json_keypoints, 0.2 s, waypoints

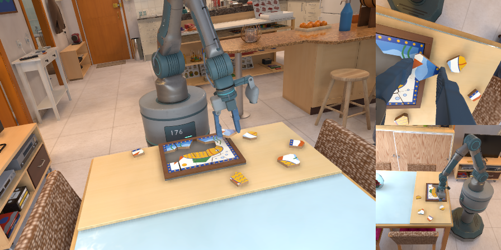R 432 179 815, 1 19 -98, 7 98 19, 54. Base. Camera 1309 -118 1295, -89 12 -43, 19 98 -11
{"arm": {"points": [430.6, 156.3, 932.9, 429.5, 143.0, 808.0, 435.0, 215.6, 822.2]}, "base": [0.0, 0.0, 0.000]}

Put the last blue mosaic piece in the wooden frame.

{"arm": {"points": [427.6, 123.1, 932.9, 430.9, 111.5, 808.6, 409.7, 176.3, 821.3]}}
